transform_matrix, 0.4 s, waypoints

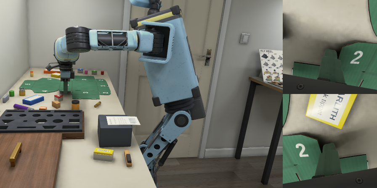R 658 -171 19, -1 1 -100, 40 -92 -1, 0. L 499 197 20, 1 -2 -100, 41 -91 2, 0. Base. Camera -108 1436 434, 15 -95 -28, -98 -18 9
right matrix: 0.917 0.400 -0.008 0.658 0.400 -0.917 0.012 -0.171 -0.003 -0.014 -1.000 0.019; gripper: 0.000
left matrix: 0.913 0.407 0.008 0.499 0.407 -0.913 -0.018 0.197 0.000 0.020 -1.000 0.020; gripper: 0.000
base: 0.000 0.000 0.000

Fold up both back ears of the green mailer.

right matrix: 0.916 0.400 -0.006 0.654 0.400 -0.916 0.011 -0.162 -0.002 -0.012 -1.000 0.022
left matrix: 0.913 0.407 0.010 0.501 0.407 -0.913 -0.018 0.189 0.001 0.020 -1.000 0.022
